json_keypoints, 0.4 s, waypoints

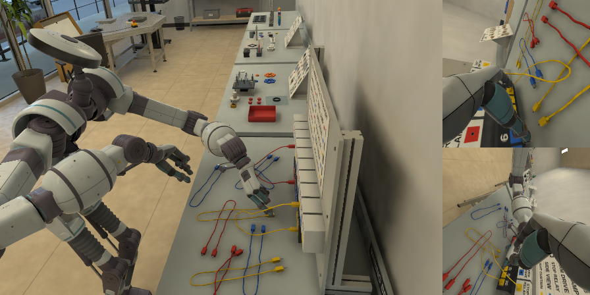R 537 -203 1141, 65 4 -76, 1 100 6, 9, tips 21 37 154, 23 79 155, 9 54 92. L 813 -82 931, 64 4 -77, -13 99 -6, 85, tips 21 14 152, 22 -129 153, 8 -54 93. Base. Camera 837 -1181 1830, -15 85 -50, 99 14 -6
{"right": {"points": [459.6, -208.5, 1232.3, 537.1, -217.9, 1140.0, 537.2, -189.1, 1141.7], "thumb": [21.4, 37.2, 153.7], "index": [23.3, 79.0, 155.1], "middle": [9.0, 53.8, 92.3]}, "left": {"points": [736.7, -86.8, 1023.2, 806.0, -30.0, 927.6, 820.0, -134.2, 933.8], "thumb": [21.4, 13.8, 151.8], "index": [21.5, -129.3, 152.5], "middle": [8.2, -54.3, 92.8]}, "base": [0.0, 0.0, 0.000]}

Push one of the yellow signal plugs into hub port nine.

{"right": {"points": [459.3, -208.6, 1232.4, 536.8, -217.7, 1140.1, 536.9, -189.3, 1141.8], "thumb": [21.3, 37.3, 153.8], "index": [23.6, 78.9, 155.1], "middle": [8.9, 54.2, 92.0]}, "left": {"points": [737.9, -86.4, 1019.9, 807.6, -29.7, 924.6, 821.6, -133.6, 930.9], "thumb": [21.4, 13.5, 151.9], "index": [21.9, -129.5, 152.5], "middle": [8.1, -54.1, 93.2]}}
